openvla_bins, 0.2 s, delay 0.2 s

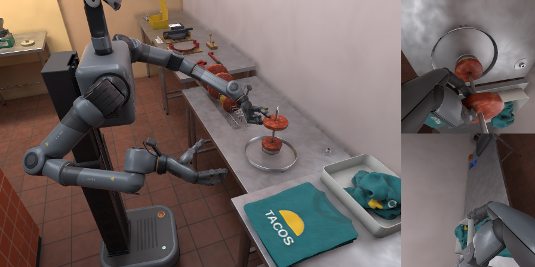R 33 73 849, 83 -41 37, 53 77 -34, 96, tips 17 -13 122, 29 106 123, 6 107 125, -18 107 121. L 317 -68 1331, 79 33 -52, 6 -88 -47, 6, tips 17 -31 123, 25 -62 124, 6 -45 64, -14 -43 56. Base. Camera 1775, -2 -79 -61

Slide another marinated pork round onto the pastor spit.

128 128 128 128 128 128 255 128 128 128 128 128 128 128 128 128 128 128 128 129 144 140 128 128 128 0 128 128 128 128 128 128 128 128 128 128 128 128 128 128 128
